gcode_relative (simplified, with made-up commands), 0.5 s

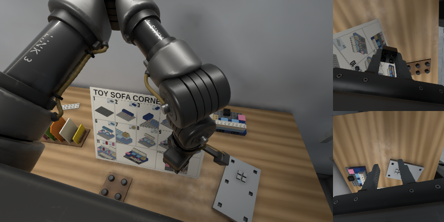R 419 -362 241, 0 0 -100, -97 -22 0, 42. L 300 20 182, 0 0 -100, -89 46 0, 31. Base. Head 15 52. Camera 124 19 644, 59 16 -79, 26 -97 0

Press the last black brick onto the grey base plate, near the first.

T1 G91 G1 X0.2 Y0.6 Z0.0
T2 G91 G1 X0.0 Y0.0 Z0.0 A0.0 B0.0 C0.0 S0.1
M100 (base) 33.8 -3.4 -11.9
